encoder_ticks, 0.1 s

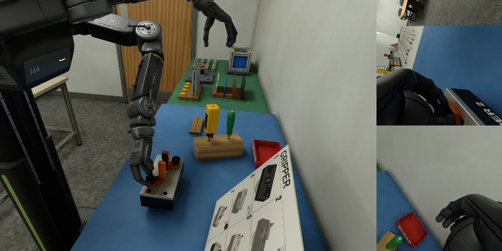R joints 106 -10 -90 48 77 -71 44, 623 142 441, 2 -1 -100, 96 29 1, 58, tips 12 4 105, 18 75 106, 3 75 106, -11 75 102, -23 77 91. L joints 83 4 -122 86 46 -18 9, 468 -143 108, 44 -9 -89, 20 98 0, 18, tips 18 -27 103, 20 -57 105, 5 -59 106, -9 -35 48, -18 -35 43. Torso joints 873. Base. Camera 646 -591 570, -13 85 -51, 99 16 3
3256,1936,1030,2595,2926,1238,2553,58,12,4,105,18,75,106,3,75,106,-11,75,102,-23,77,91,2997,2091,658,3032,2568,1848,2147,18,18,-27,103,20,-57,105,5,-59,106,-9,-35,48,-18,-35,43,873,0,0,2048

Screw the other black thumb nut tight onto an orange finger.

3255,1935,1029,2592,2926,1238,2551,59,12,4,105,18,75,106,3,75,106,-11,75,102,-23,76,91,2998,2090,655,3028,2570,1855,2143,16,18,-27,103,20,-58,105,5,-60,106,-9,-35,48,-18,-34,44,873,0,0,2048
